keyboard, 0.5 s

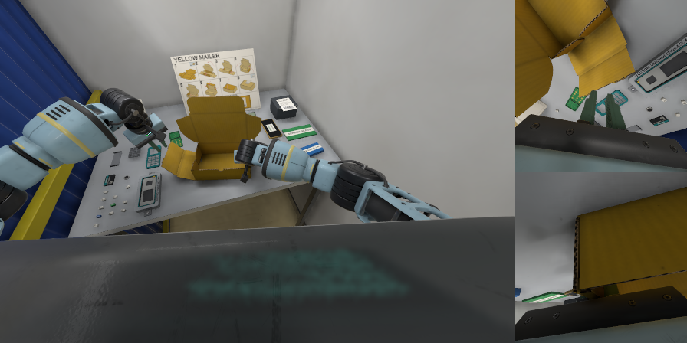R -34 560 499, -2 81 59, -100 0 -4, 9. L -365 454 470, -4 96 26, -70 16 -70, 17. Base. Camera 1436, 0 79 61, 100 0 0

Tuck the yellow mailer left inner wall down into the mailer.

R> x9 L> a36 f36 s3 i6 e30 j10
